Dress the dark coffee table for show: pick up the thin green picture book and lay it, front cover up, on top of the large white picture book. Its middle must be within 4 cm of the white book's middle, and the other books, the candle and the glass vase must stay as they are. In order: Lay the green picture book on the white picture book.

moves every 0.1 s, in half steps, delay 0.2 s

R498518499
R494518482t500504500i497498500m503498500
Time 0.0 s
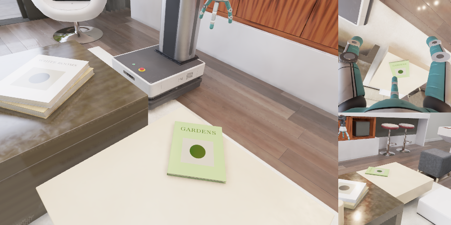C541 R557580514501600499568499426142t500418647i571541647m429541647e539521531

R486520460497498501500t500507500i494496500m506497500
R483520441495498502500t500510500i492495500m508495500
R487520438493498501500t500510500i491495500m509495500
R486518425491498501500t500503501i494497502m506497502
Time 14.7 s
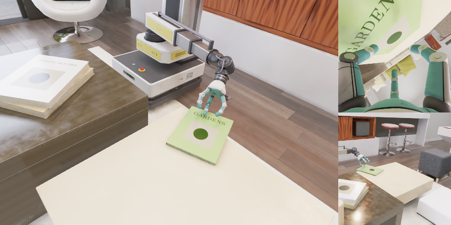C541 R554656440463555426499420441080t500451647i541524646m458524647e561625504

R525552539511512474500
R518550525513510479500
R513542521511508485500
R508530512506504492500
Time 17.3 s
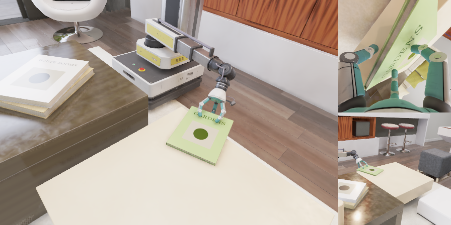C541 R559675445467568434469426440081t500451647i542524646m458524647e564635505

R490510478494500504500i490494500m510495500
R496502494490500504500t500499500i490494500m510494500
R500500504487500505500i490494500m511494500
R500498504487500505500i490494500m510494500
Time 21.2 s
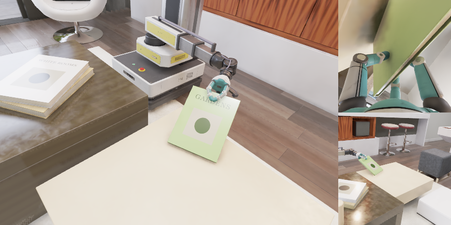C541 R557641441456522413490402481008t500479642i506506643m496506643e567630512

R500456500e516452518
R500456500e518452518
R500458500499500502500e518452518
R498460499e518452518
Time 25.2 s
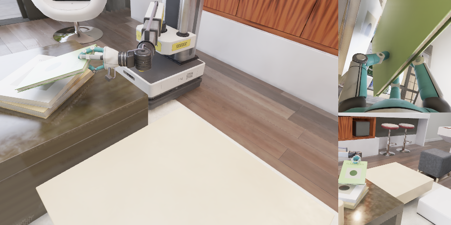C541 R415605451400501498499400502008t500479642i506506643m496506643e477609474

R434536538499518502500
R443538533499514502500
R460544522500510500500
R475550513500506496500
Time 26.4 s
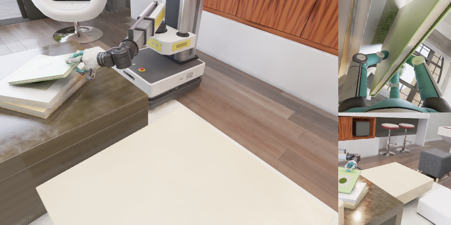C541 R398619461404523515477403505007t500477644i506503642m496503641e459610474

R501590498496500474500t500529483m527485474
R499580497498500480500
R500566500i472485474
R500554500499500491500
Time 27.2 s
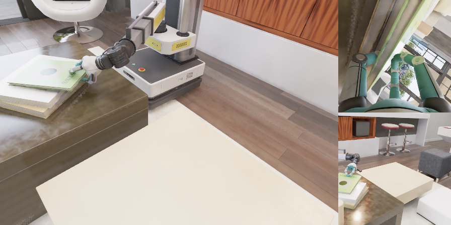C541 R399630461411543514457410507008t500473646i505503641m496502640e456609474

hold
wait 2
R498552499500500496500t500530483m526485476
R498558499501500492500t500522489i483491486m516491487
R498564499500500489500t500505497i506504500m492504501
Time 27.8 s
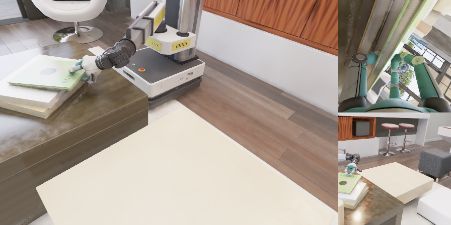C541 R399629462410542514459409507008t500474646i505503641m496502640e456609474

R496568498499500487500t500492501i524514505m475514506
R494568500499500487500t500490501i525514506m473515507
R496562500498500490500t500490502i521512505m478512505
R516552498t500495500i509505501m490506501
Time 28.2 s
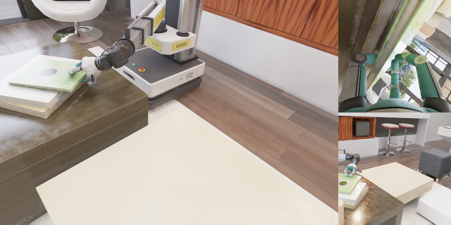C541 R399632462413547514454412508020t500472645i511507642m489507642e455609474

R540546493t500499500m497502500
R557542489502500501500t500501500
R561540489501500503500t500500499i503502500m498501500
R549530492501500507500t500496500i506503500m495503500
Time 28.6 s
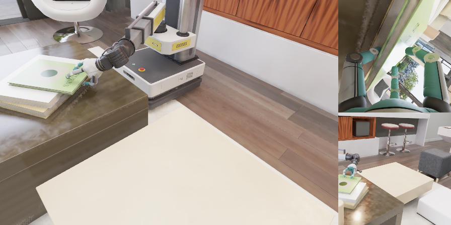C541 R402635461415551514450414509057t500461647i531518646m469518647e456609474

R533520494503500514500t500492500i508505500m492504500
R517512496504500517500t500490500i509505500m490505500
R510508498503500519500t500489500i510506500m490506500
R500506500503500519500t500491500i508505500m492505500
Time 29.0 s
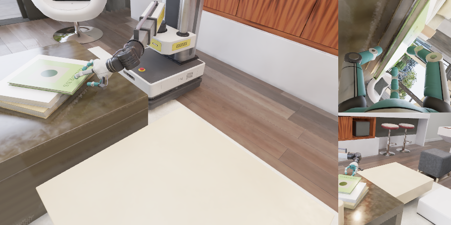C541 R412632459413547514454412508066t500459647i536520646m465520647e466609473

R491506501503500519500
R478514502503500514500
R464522502502500510500
R452532506
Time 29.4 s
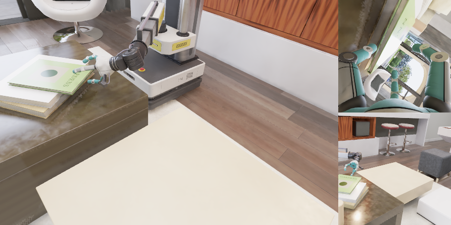C541 R413626459408535515465406506089t500447647i545526646m455526647e469609472

R448538506
R447540508t500502500
R451540508
R464540504t500503500
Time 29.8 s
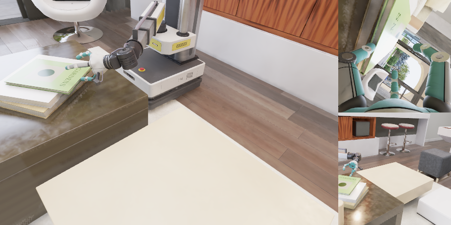C541 R405623461406532515469405505091t500445647i546527646m454527647e463609473

R475540503
R487540501
Rt500504500
hold
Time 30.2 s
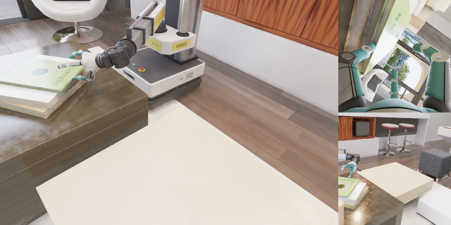C541 R397623462406532515468405505091t500445647i546527646m454527647e456609474

Rt500504500
hold
R510536498500500504500t500504500
R521528496501500507500
R534512492502500516500t500502500
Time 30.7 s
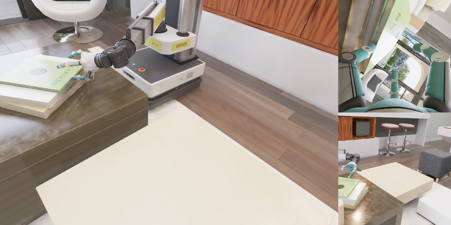C541 R397623462406532515469405505091t500446646i546527646m454527647e456609474

R540496493503500523500t500498500i501500500m499500500
R542482492505500530500t500494500i504502500m496502500
R542474492506500533500t500490500i507504500m493504500
R542472492505500535500t500489500i509505500m491505500
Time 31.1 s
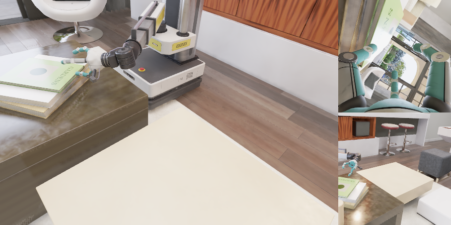C541 R404616461403520515480402503090t500448647i546527646m454527647e462609473

R544472492505500535500t500489500i510506500m490506500
R537484494504500528500t500489500i510506500m490506500
R528500494504500521500t500488500i510506500m490506500
R514516497t500490500i510506500m490506500
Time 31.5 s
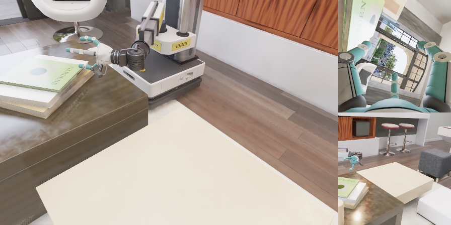C541 R413602459401497516503400500115t500435647i557533647m443533647e471609472

R505530498t500490500i509505500m491506500
Rt500493500
hold
hold
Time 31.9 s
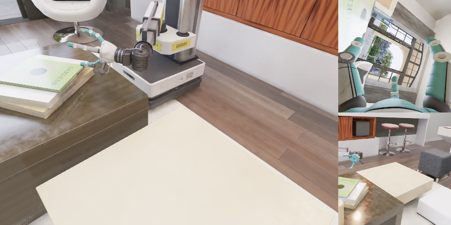C541 R416598459402491515509400499142t500420647i569540647m430541647e475609471

hold
hold
hold
hold
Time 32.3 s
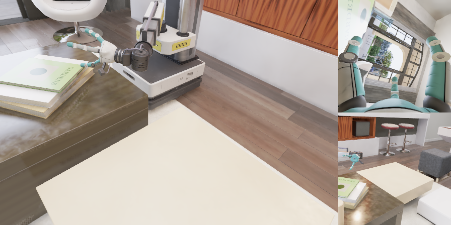C541 R416598459402491515509400499142t500418647i571541647m429541647e475609471

hold
hold
hold
hold
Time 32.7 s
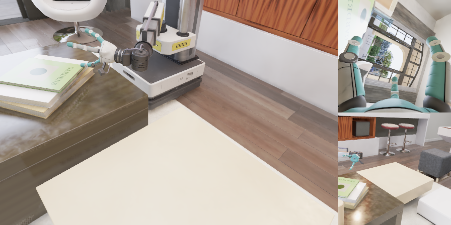C541 R416598459402491515509400499142t500418647i571541647m429541647e475609471

done
